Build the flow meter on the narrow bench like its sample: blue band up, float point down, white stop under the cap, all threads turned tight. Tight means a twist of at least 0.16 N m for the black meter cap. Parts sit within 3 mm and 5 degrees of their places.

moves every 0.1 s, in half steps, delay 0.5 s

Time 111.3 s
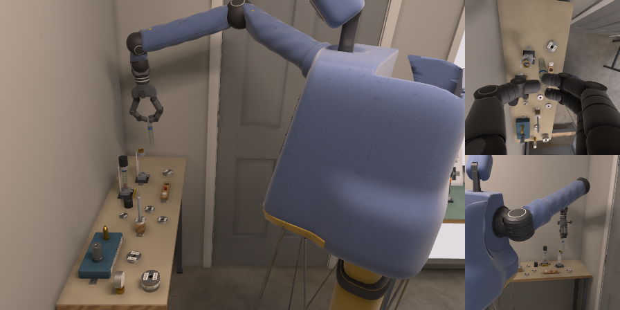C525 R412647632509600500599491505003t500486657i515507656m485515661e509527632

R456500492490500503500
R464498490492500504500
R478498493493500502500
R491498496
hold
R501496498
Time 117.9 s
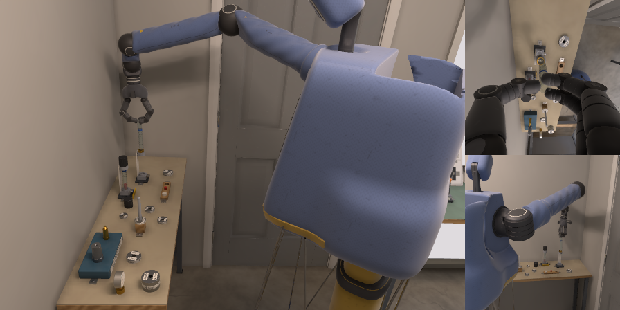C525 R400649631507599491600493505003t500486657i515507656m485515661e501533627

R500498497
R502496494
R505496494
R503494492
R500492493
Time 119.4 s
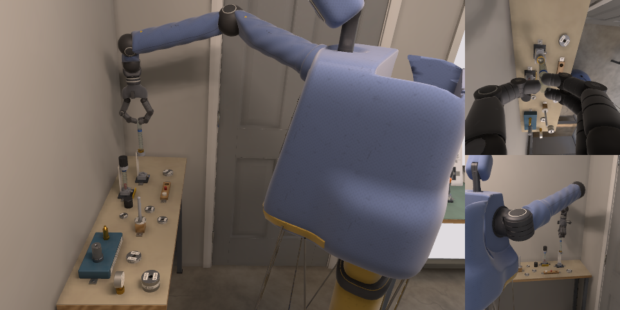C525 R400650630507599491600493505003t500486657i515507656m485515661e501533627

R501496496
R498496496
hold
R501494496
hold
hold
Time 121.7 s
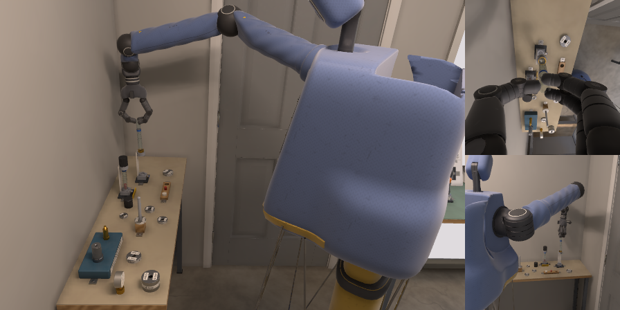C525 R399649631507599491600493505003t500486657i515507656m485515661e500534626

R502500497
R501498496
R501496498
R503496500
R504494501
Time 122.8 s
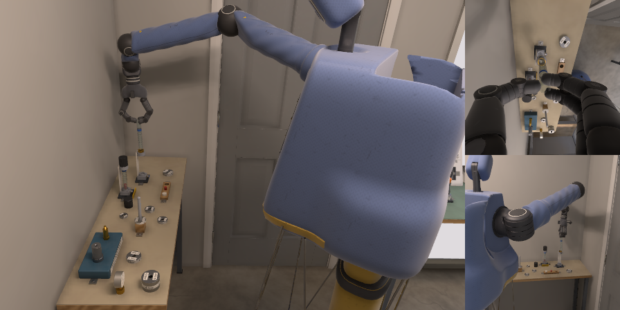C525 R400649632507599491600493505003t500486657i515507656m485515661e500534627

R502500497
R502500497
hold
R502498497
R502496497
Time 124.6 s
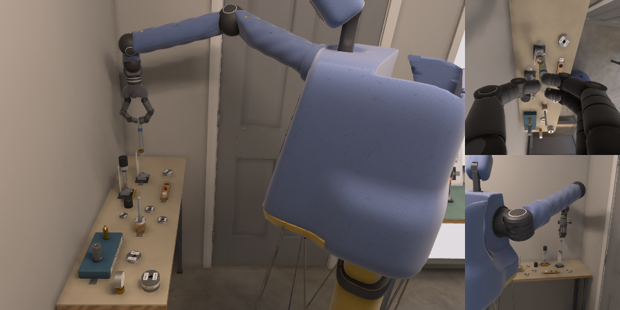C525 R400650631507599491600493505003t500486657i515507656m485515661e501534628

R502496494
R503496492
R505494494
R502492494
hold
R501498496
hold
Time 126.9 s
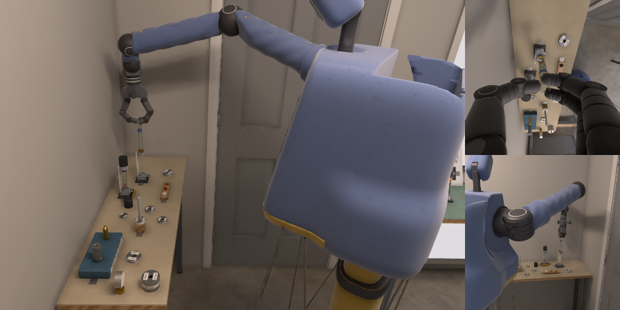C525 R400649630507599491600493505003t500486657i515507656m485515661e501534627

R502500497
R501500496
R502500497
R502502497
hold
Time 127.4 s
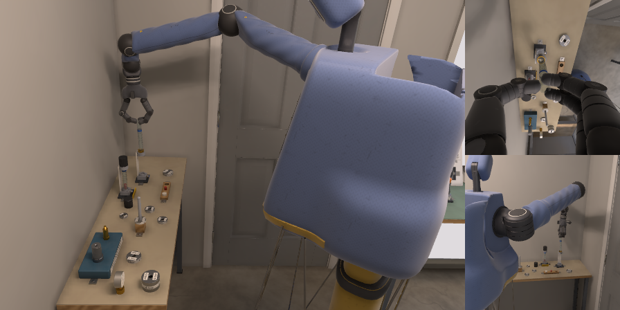C525 R400649630507599491600493505003t500486657i515507656m485515661e501534627

hold
R502500497
R502498497
R500496497
hold
R501498496
hold
R502500497
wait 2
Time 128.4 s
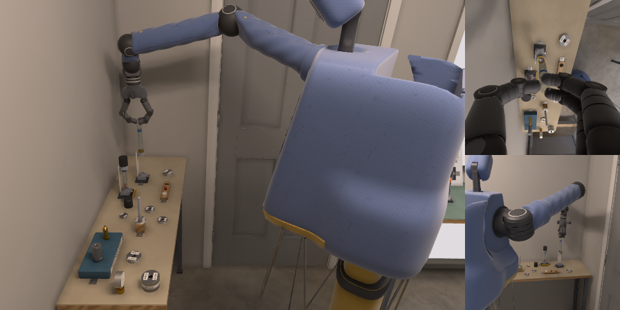C525 R400650630507599491600493505003t500486657i515507656m485515661e501534627

hold
R498498496
R500496497
R501498496
R502498497
R502500497
hold
R502500497
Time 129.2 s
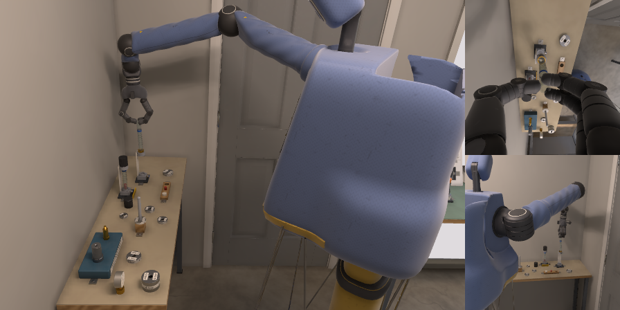C525 R399650630507599491600493505003t500486657i515507656m485515661e500534627

R500500497
R500500497500500500500
R502500497498500499500
R502500497
R502500497498500499500
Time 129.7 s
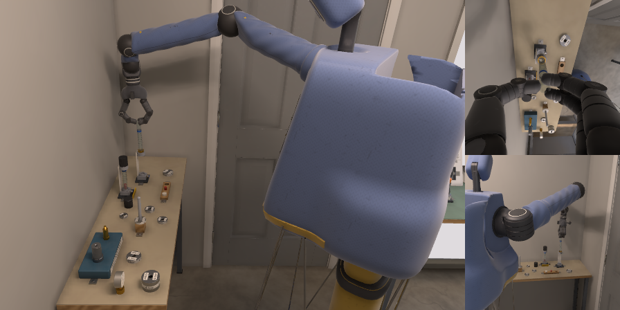C525 R400650630507599491600493505003t500486657i515507656m485515661e500534627

hold
R501498496
R500500497
hold
R502500497
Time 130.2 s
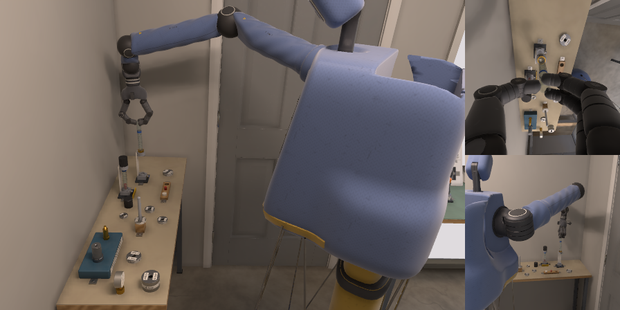C525 R400651630508599490600493506003t500486657i515507656m485515661e500535627

hold
R502500497
hold
R502500497
hold
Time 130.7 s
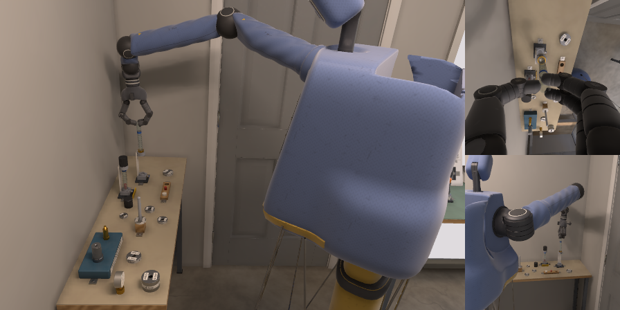C525 R399652630508599489600492506003t500486657i515507656m485515661e499536626

R501500496
hold
R502500497
R502500497
hold
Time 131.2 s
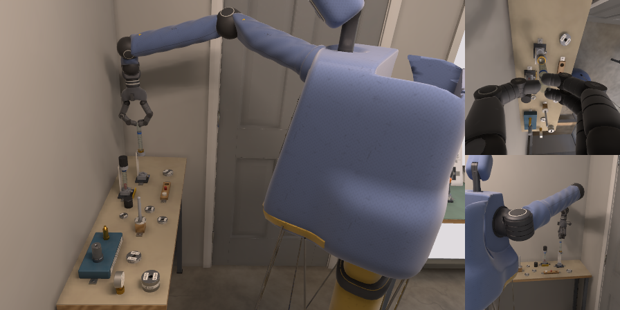C525 R400653630508599489600492506003t500486657i515507656m485515661e499536627

R501500496
R501500496499500502500
R502500497
hold
R501500496503500500500
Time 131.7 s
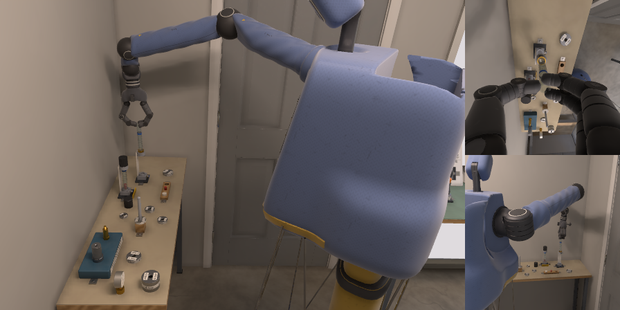C525 R400653630508599489600492506003t500486657i515507656m485515661e499537627

hold
R501500496
hold
R502500497
R502500497
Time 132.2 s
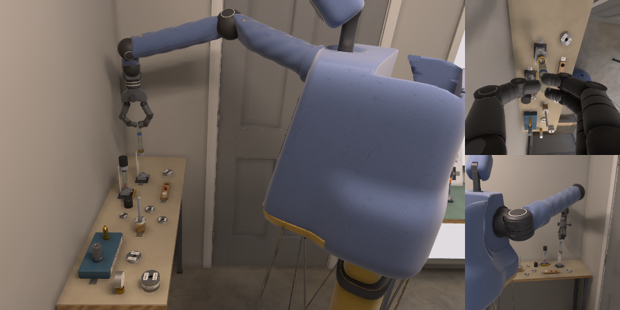C525 R400654630507599489600493506003t500486657i515507656m485515661e500537627

R502500497
hold
R501500496
hold
R501500498
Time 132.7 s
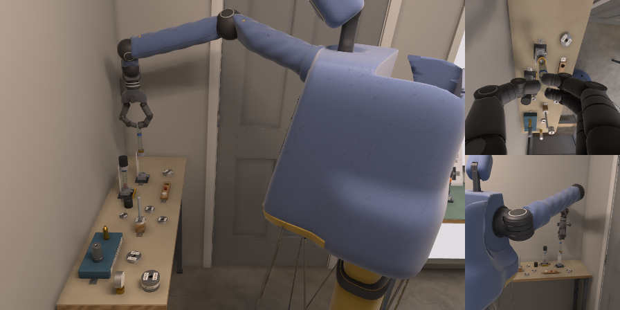C525 R400655630508599490600493506003t500486657i515507656m485515661e499537627

R501500498
R502502497
hold
R502500497
R501500496
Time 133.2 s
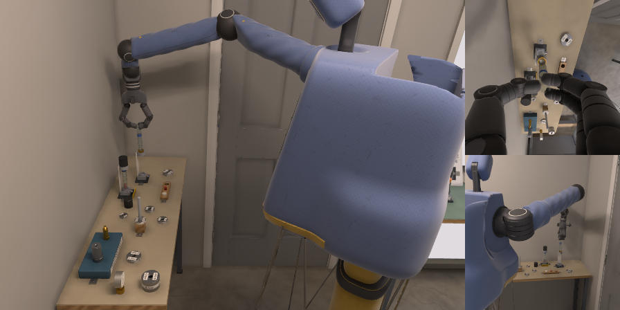C525 R400655630508599490600493506003t500486657i515507656m485515661e499538627

R501500496
R501500496
hold
R502502497
hold
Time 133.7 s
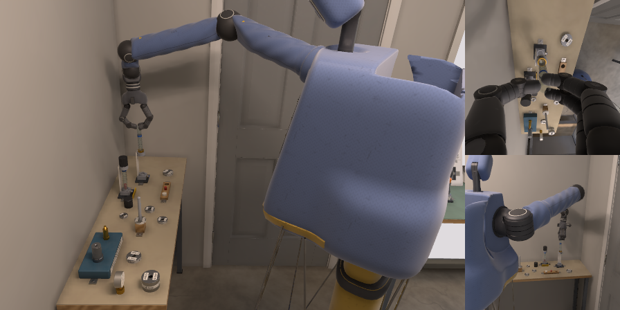C525 R400656630508599490600493506003t500486657i515507656m485515661e499539627

R502500497498500499500
hold
hold
R501498496
R501500496500500503500
hold
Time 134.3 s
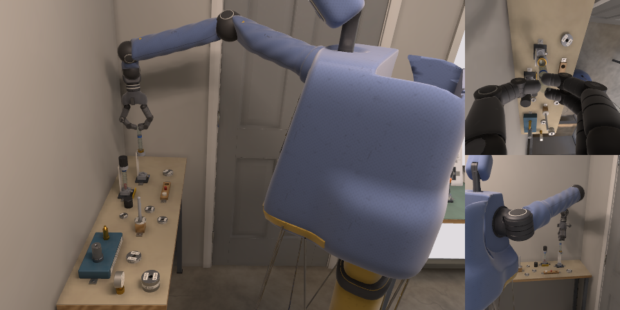C525 R400657630508599489600493506003t500486657i515507656m485515661e499539627

R502500497
R501500496501500498500
R501500496
R501500496
R502500497
hold
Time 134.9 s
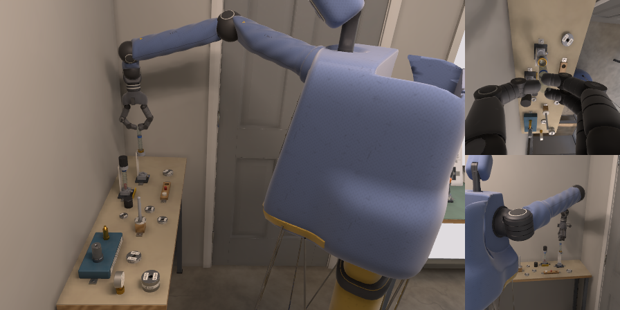C525 R400657630507599489600494506003t500486657i515507656m485515661e500539628

R501498498
hold
R502498497
hold
R502500497
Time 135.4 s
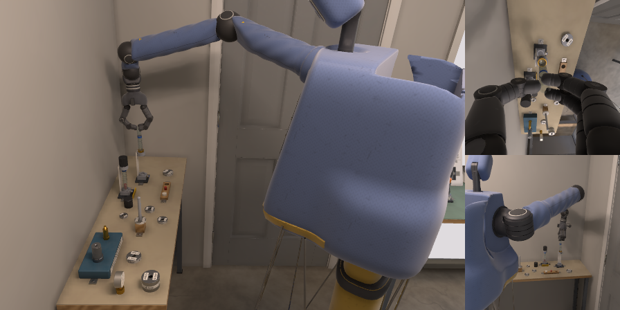C525 R400657630508599489600493506003t500486657i515507656m485515661e499539627

hold
R501500496
R501500496
hold
R502502497
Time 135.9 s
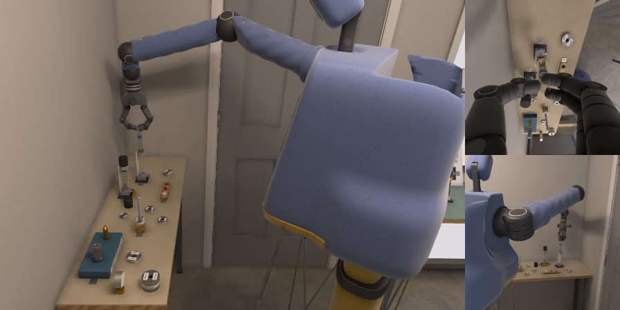C525 R400658630508599489600493506003t500486657i515507656m485515661e499539627

hold
hold
hold
R502514497
R502534497
R501556498
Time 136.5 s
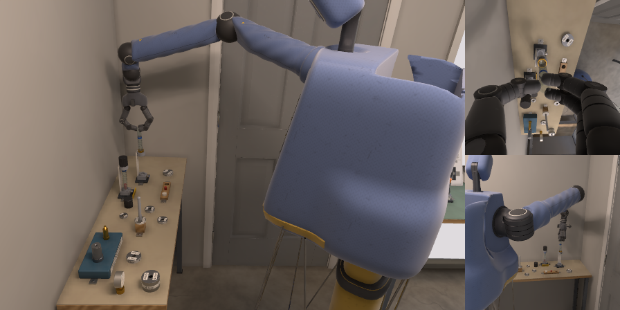C525 R400659630508599489600493506003t500486657i515507656m485515661e499540628

R501566498503500500500
R504564498
R504554498
R502536497502500501500
R502522497
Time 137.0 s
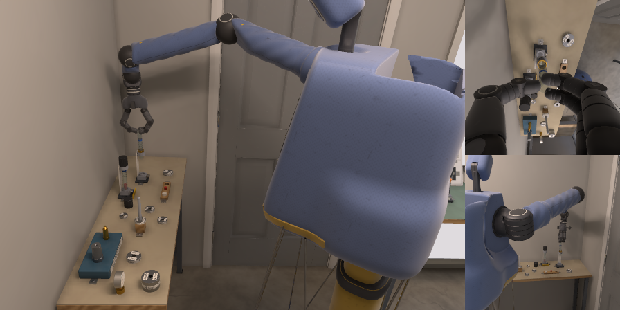C525 R400663630508599489600493506003t500486657i515507656m485515661e499543628

R504508495
R502502494
hold
hold
R502500497
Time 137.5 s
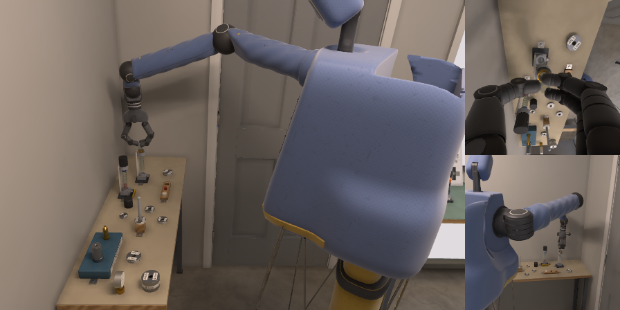C525 R400678631508599491600492506003t500486657i515507656m485515661e496552627

hold
R501500498
R501502498
R501506498502500501500
R502508497
R502506497
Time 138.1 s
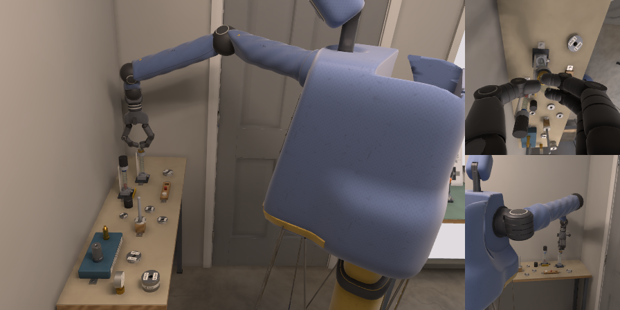C525 R400680631508599491600493506003t500486657i515507656m485515661e496553628

R502496497
hold
hold
hold
hold
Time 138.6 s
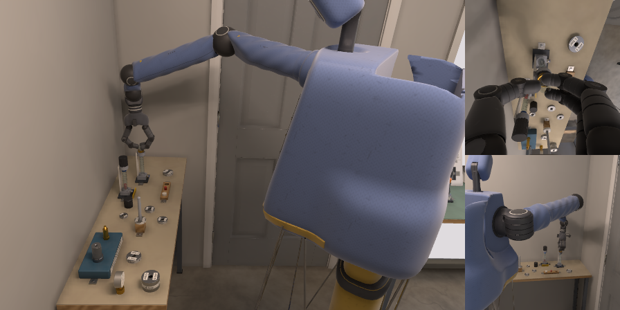C525 R400682631507599491600493506003t500486657i515507656m485515661e496554628

hold
hold
R501498498
hold
R501500498
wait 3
R502500497
hold
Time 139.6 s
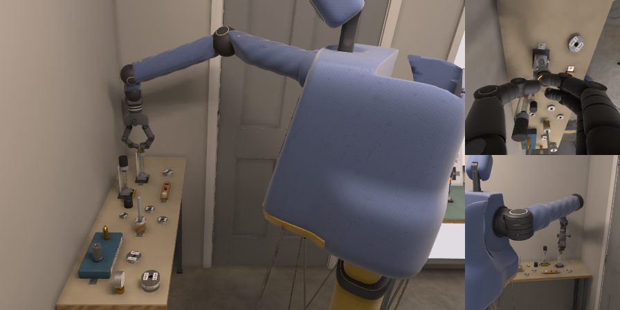C525 R400682631507599491600493506003t500486657i515507656m485515661e497554628

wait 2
R502498497
R502496497
R502494497
R502496497
R501498496
hold
R501500496
R502502497
hold
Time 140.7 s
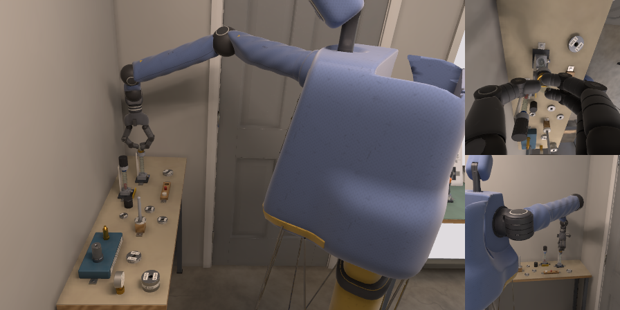C525 R400682631507599491600493506003t500486657i515507656m485515661e497554628

R501500496
R499498494
hold
R502498497
hold
hold
R501500498
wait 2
R501498498
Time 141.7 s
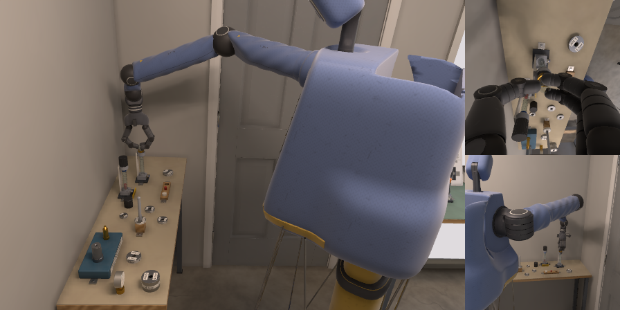C525 R400682631507599491600493506003t500486657i515507656m485515661e497554628

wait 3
R502500497
hold
R503498500
R504496501
hold
R504494498
hold
hold
R502496497
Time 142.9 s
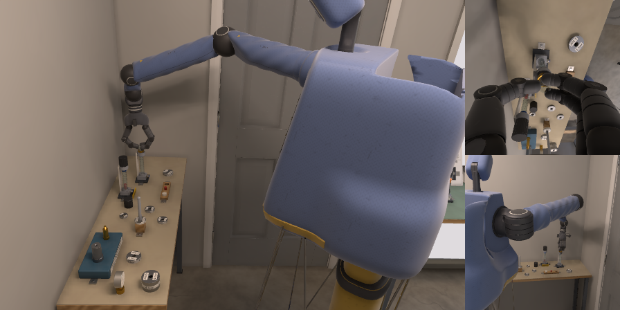C525 R400682631507599491600493506003t500486657i515507656m485515661e497554628

R502498497
R501500498
hold
R502500497
R504500498
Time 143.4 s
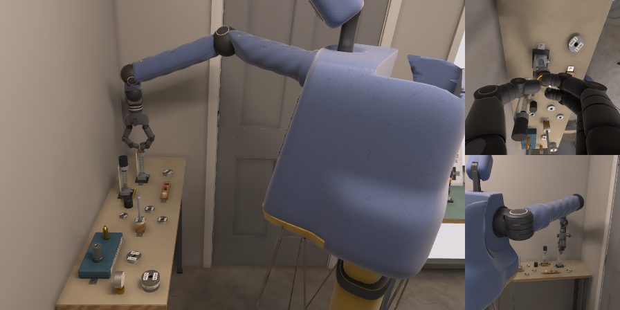C525 R400681631507599491600493506003t500486657i515507656m485515661e497554629

R502498497
R504496495
R502498494
hold
R501500496
hold
R502502494
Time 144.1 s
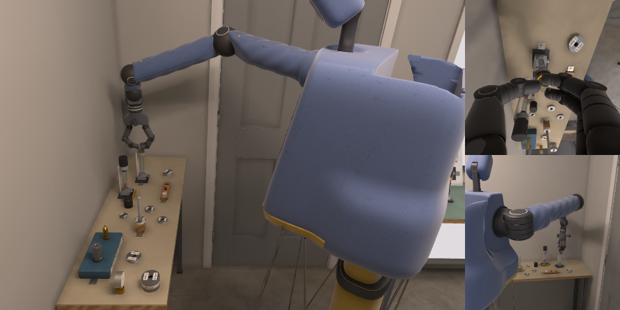C525 R400682631507599491600493506003t500486657i515507656m485515661e497554628

R503500492
R500498493
R498498496
hold
hold
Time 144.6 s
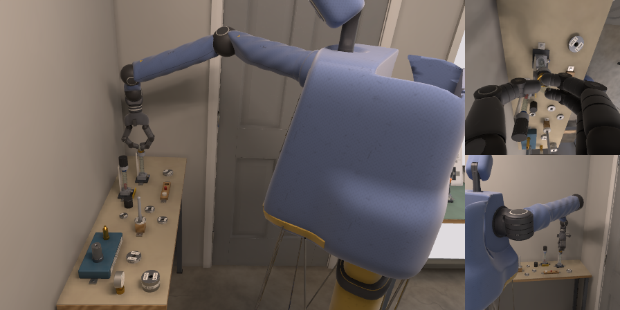C525 R400682631507599491600493506003t500486657i515507656m485515661e497554628

hold
R501500496
hold
R498496493
R499496494
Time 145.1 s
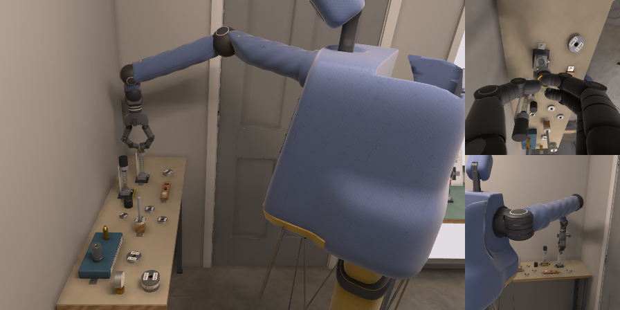C525 R400682631507599491600493506003t500486657i515507656m485515661e496554628

Rt500515491i500492497m500483491
R501498496
R501500496
hold
hold
R498498496
hold
R500498497
R502498497
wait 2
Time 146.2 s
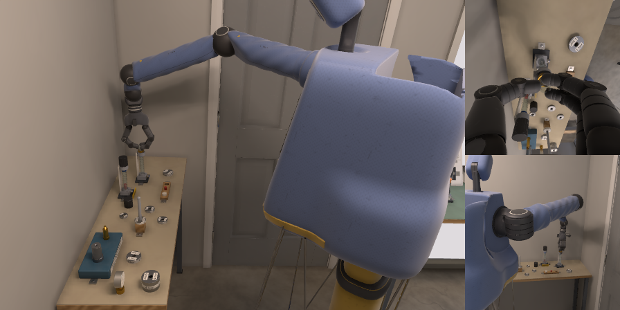C525 R400681631507599491600493506002t500486657i515507657m485515661e496554628

R500498497
R500496500
hold
R500494500
R503492500
hold
R503496500
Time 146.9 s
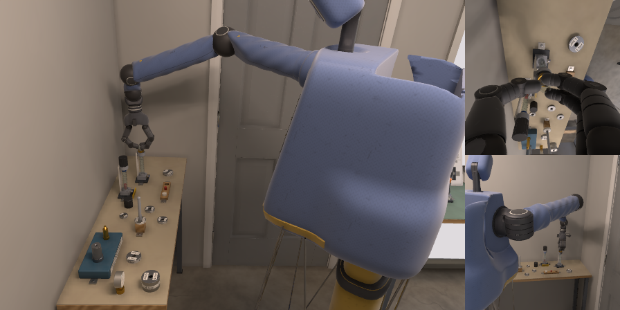C525 R400681631507599491600493506002t500486658i515507657m485515661e496554628

R502498497
R502500497
hold
R501500498
R503500500
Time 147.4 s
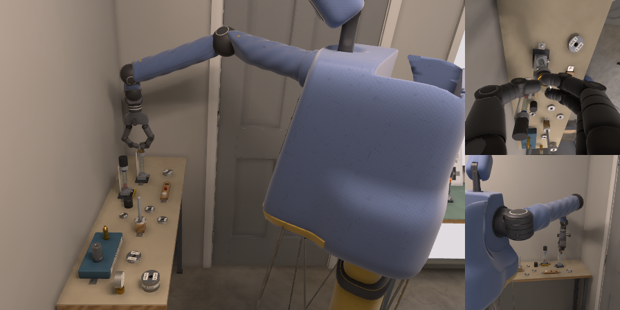C525 R400681631507599491600493506002t500486658i515507657m485515661e497554628

R503498502
R503496500
R504496495
R504498495
R502500497
hold
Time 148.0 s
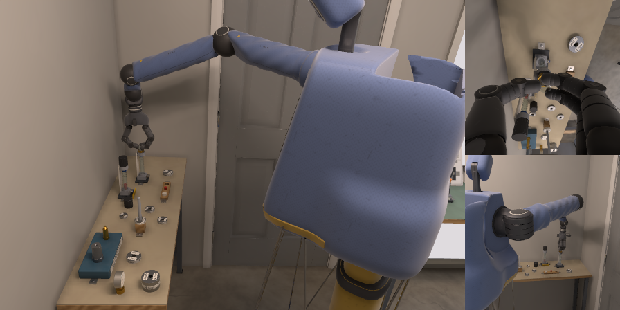C525 R400681631507599491600493506002t500486658i515507657m485515661e497554628

hold
R504498498
R505498496
hold
R502500497
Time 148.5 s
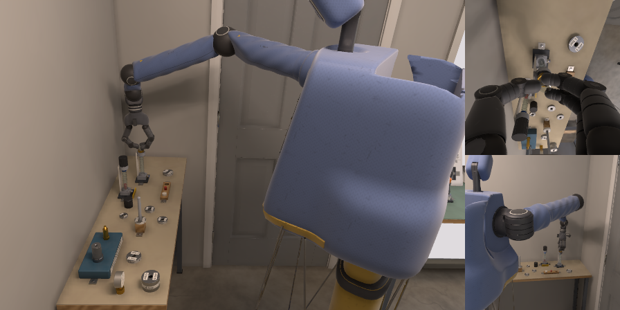C525 R400681631507599491600493506002t500486658i515507657m485515661e497554628

hold
R501502496
R502500497
R506498495
R504498495
hold
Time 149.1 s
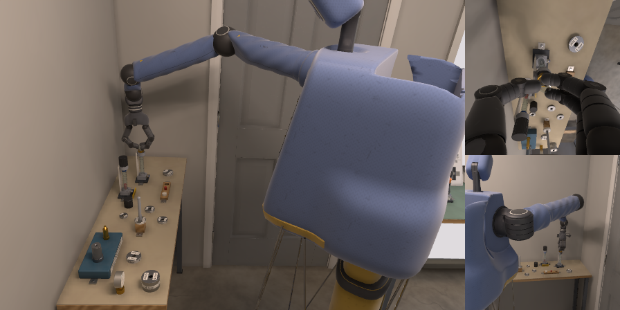C525 R400681631507599491600493506002t500486658i515507657m485515661e497554628

R501498496
R501500496
hold
R504500495
R503498492
